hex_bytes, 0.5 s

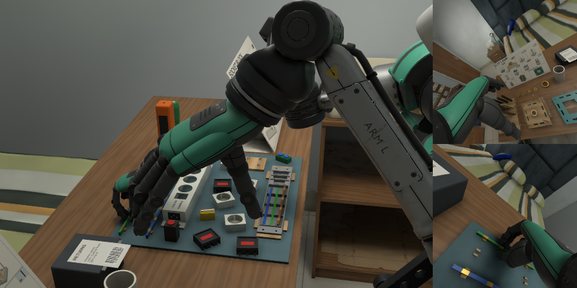R -246 751 1092, -6 100 1, -98 -6 21, 13, tips 15 33 125, 24 60 125, 7 60 125, -10 40 66, -22 39 59. L -28 313 458, 0 100 1, 100 0 1, 96, tips 15 12 123, 21 -106 124, 4 -106 125, -13 -107 122, -28 -104 102. Base. Camera 775, -1 45 89, 100 3 0

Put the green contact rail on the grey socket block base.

7FE7FA809800800800FFF80186A8018017A980180079E801800800800800800800800800800800800800000800800800800800800800800800800800800800800800800800800
